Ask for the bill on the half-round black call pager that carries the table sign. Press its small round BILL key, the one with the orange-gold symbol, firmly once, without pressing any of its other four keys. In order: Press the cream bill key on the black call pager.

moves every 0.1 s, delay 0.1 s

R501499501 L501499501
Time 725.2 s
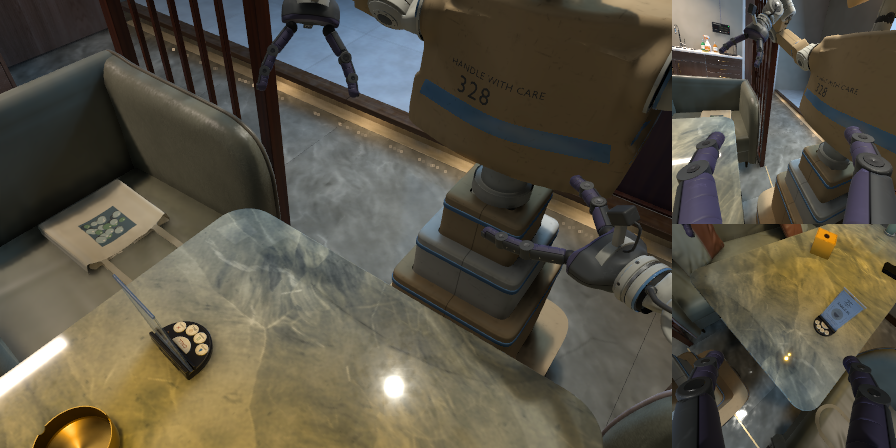C545 R489604433497573432402484488126t500426646i500574647e466568526 L567617374454514588586481547126t500575646i500426647e651607343

Rt500508503i500496502
Rt500531510i500481507
Rt500564508i500458510
Rt500588493i500446508
Rt500584476i500450502
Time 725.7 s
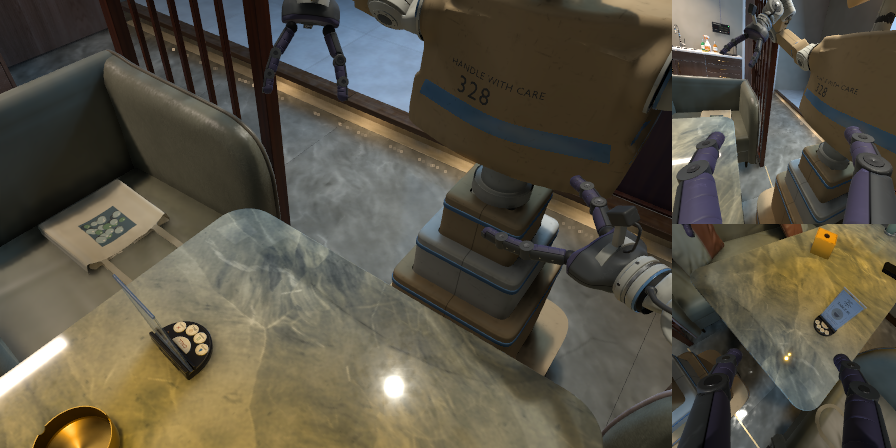C545 R489604433497573432402484488086t500455656i500558653e466568526 L567617374454514588586481547126t500575646i500426647e651607343

Rt500553476i500469499
Ri500493499
Rt500512491i500487498
Rt500507494i500472489
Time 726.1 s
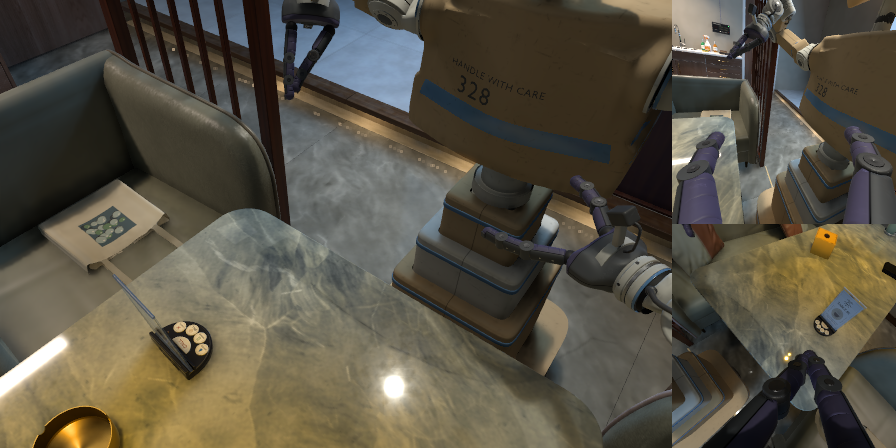C545 R489604433497573432402484488000t500521644i500531658e466568526 L567617374454514588586481547126t500575646i500426647e651607343

Rt500490501i500476473
Rt500481501i500480457
Rt500481500i500487458
Rt500481504i500484465
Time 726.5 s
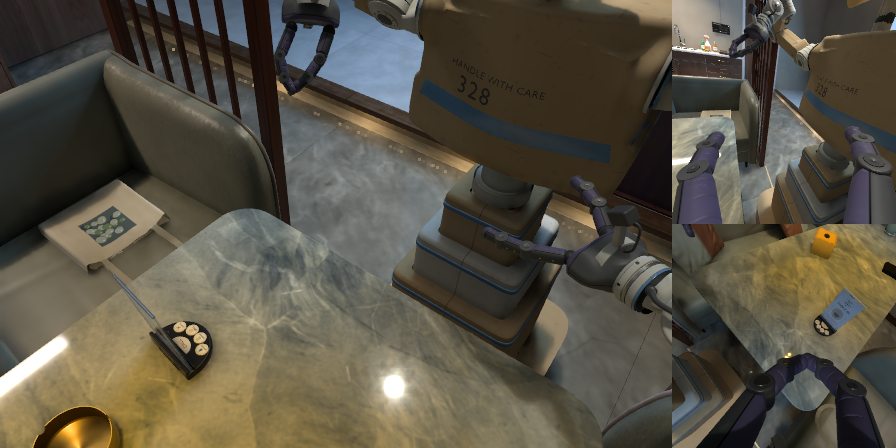C545 R489604433497573432402484488000t500517641i500527645e466568526 L567617374454514588586481547126t500575646i500426647e651607343

Rt500493500i500500488
Rt500497501i500502497
Rt500500501i500501497
R498501497500501499500
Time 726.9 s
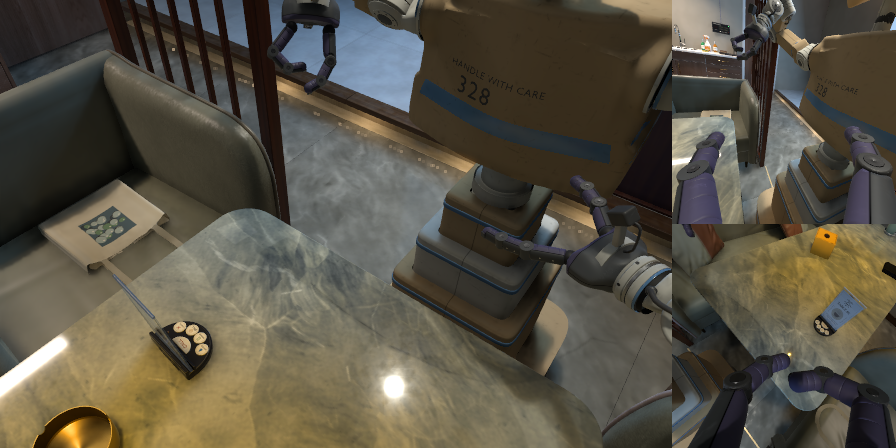C545 R489604433497573432402484488000t500498645i500512612e466568526 L567617374454514588586481547126t500575646i500426647e651607343

R493506490500503496500
R487513482500506494500
R481518477499508492500
R478523473498510492500t500501500i500499500
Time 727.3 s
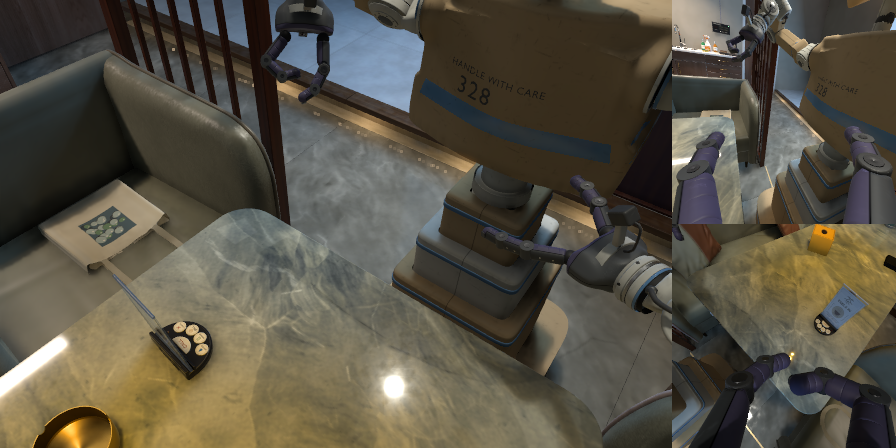C545 R486607429497574433401489492000t500499646i500512609e465569522 L567617374454514588586481547126t500575646i500426647e651607343

R475527470497512492500
R476530470496514493500
R476531470496515493500e492511479
R477531471496515494500e493510477
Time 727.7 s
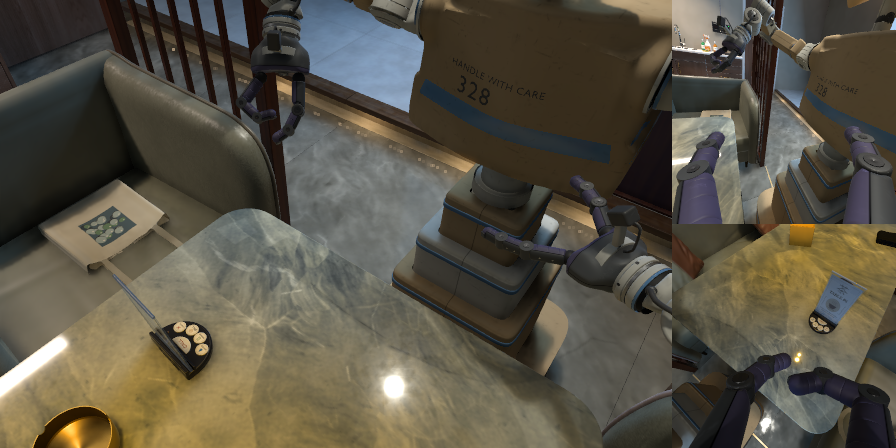C545 R476619416495573431400502509000t500500646i500511609e461574514 L567617374454514588586481547126t500575646i500426647e651607343

R476533471496516494500e493513475
R477534472496516494500e494514473
R478534473496516494500
R479535474496516494500
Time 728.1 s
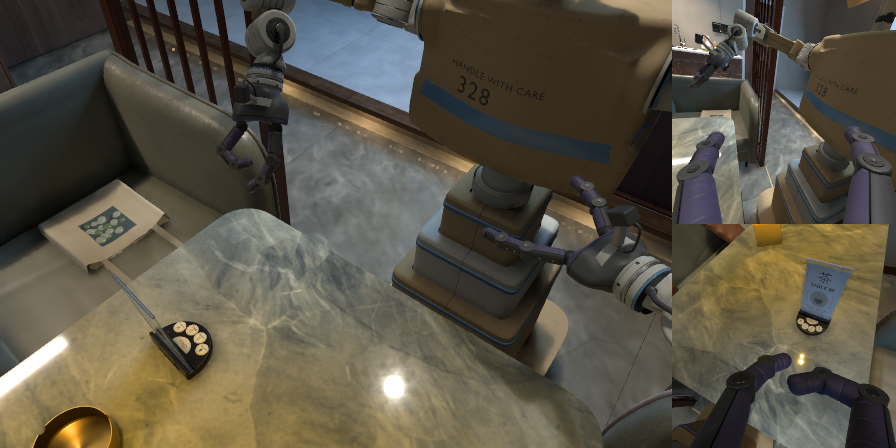C545 R465633403487571431405512530000t500500646i500511609e458578504 L567617374454514588586481547126t500575646i500426647e651607343

R479536474496516494500
R480536474496516494500
R479538475497517495500
R481536477497516495500
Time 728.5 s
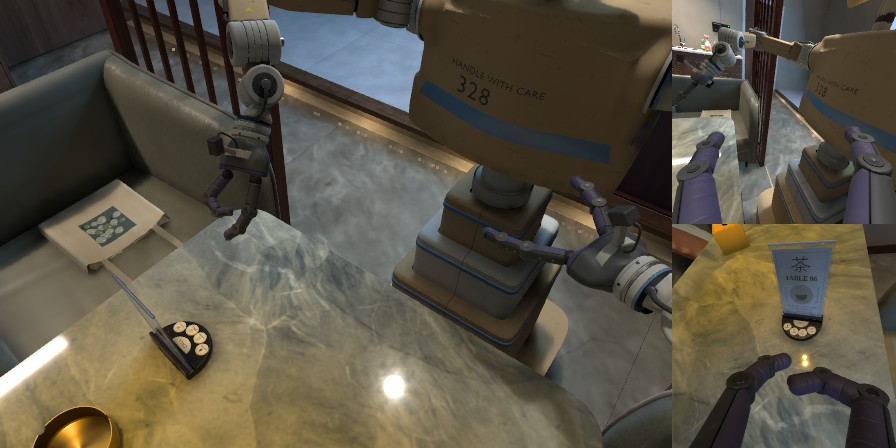C545 R456649392478570432416522550000t500500646i500511609e457586492 L567617374454514588586481547126t500575646i500426647e651607343

R483533479496515496500
R486526484497512497500
R490521487497510497500
R494512492498507499500
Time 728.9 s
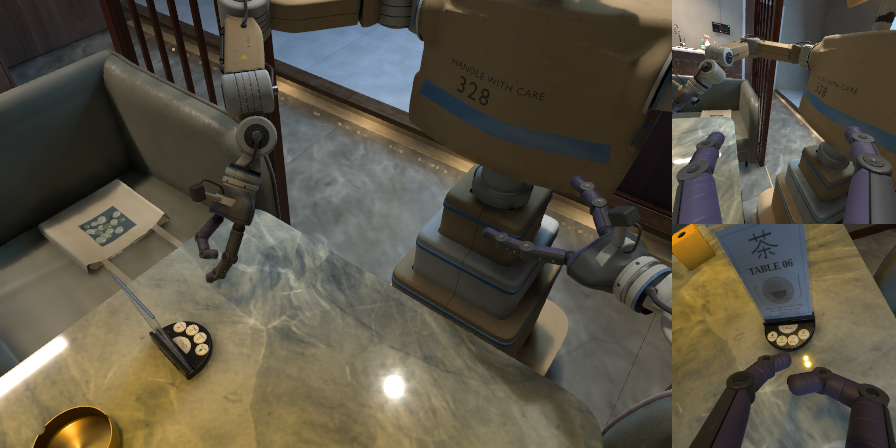C545 R448663383468569435430529565000t500500646i500511609e459595480 L567617374454514588586481547126t500575646i500426647e651607343

R498504498499503500500
hold
hold
hold
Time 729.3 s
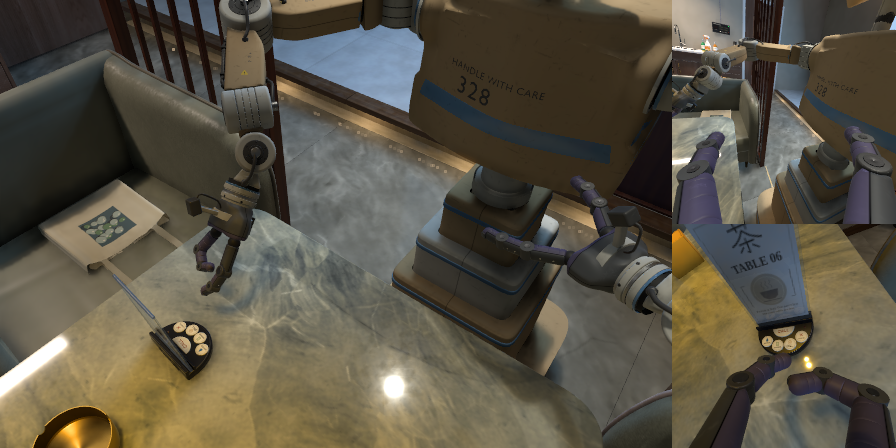C545 R447667380466569436434531569000t500500646i500511609e460598477 L568617374454514588586481547126t500575646i500426647e651607343

hold
hold
R500497501
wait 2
R500499500
R496502495
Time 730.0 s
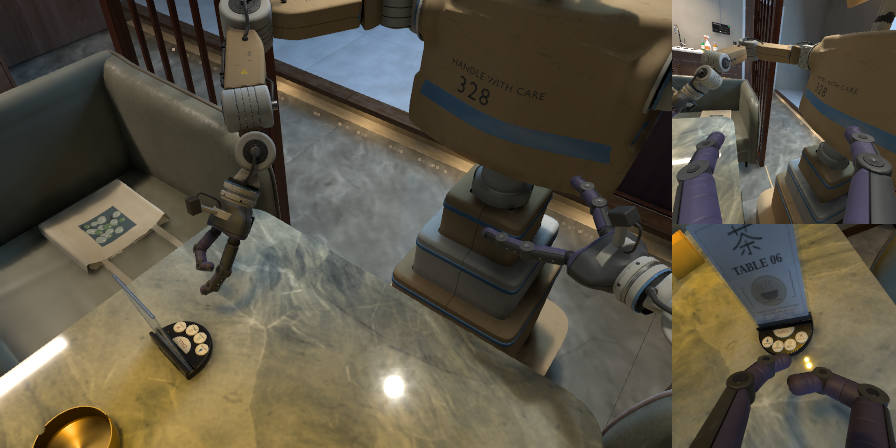C545 R446667380465569436434531569000t500500646i500511609e460597477 L567617374454514588586481547126t500575646i500426647e651607343

R492506489
R489511484
R487514481
R490516485
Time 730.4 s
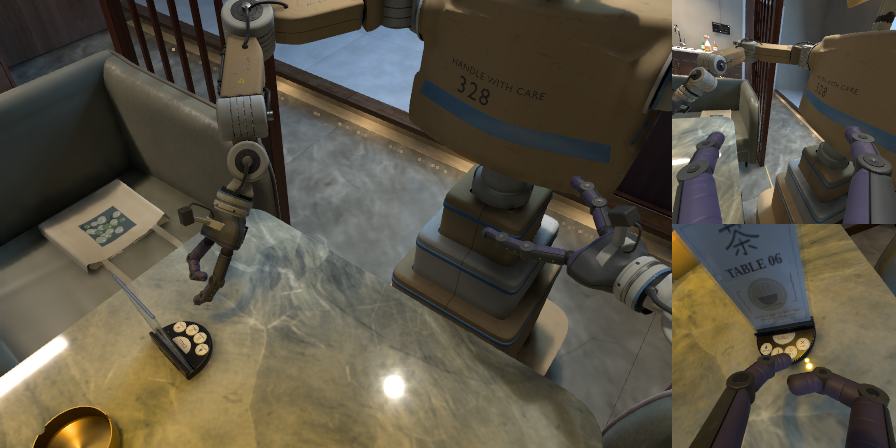C545 R443670376466569436434531569000t500500646i500511609e462600473 L567617374454514588586481547126t500575646i500426647e651607343

R494515491
R498513497
R500511501
R500509502
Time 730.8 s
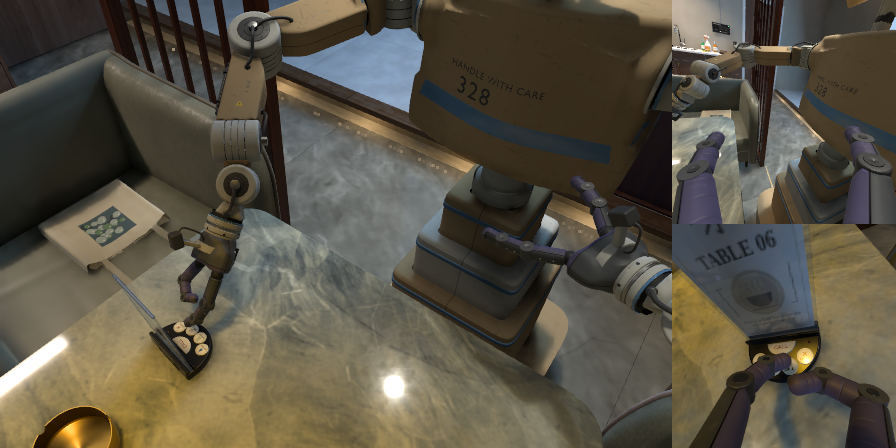C545 R440677371466569436434531569000t500500646i500511609e464604468 L567617374454514588586481547126t500575646i500426647e651607343

R500507501
R501504501
hold
hold
